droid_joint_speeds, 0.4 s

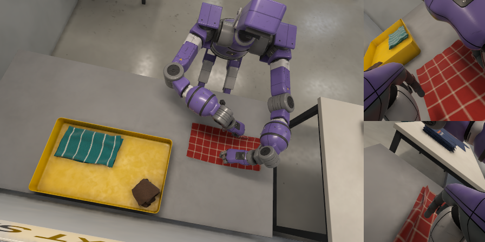R joints 120 23 -81 86 104 -65 -32, 526 59 875, 0 0 -100, -3 100 0, 40, tips 15 9 124, 15 84 125, 6 44 74, -10 40 66. L joints 117 12 -56 36 93 -87 -67, 665 61 877, 0 0 -100, -2 100 0, 40, tips 15 -9 124, 15 -84 125, 7 -44 74, -10 -40 66. Torso joints 291. Base. Camera 939 -240 1882, -38 4 -93, -20 97 12

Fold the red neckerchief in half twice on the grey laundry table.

[-0.15, 0.02, -0.17, 0.01, -0.11, 0.22, -0.06, 0.59, 0.000, 0.000, 0.000, 0.000, 0.000, 0.000, 0.000, 0.000, 0.000, 0.000, 0.000, 0.000, -0.23, 0.04, -0.04, 0.13, -0.05, 0.18, -0.04, 0.58, 0.000, 0.000, 0.000, 0.000, 0.000, 0.000, 0.000, 0.000, 0.000, 0.000, 0.000, 0.000, -0.003, 0.000, 0.000, 0.000]
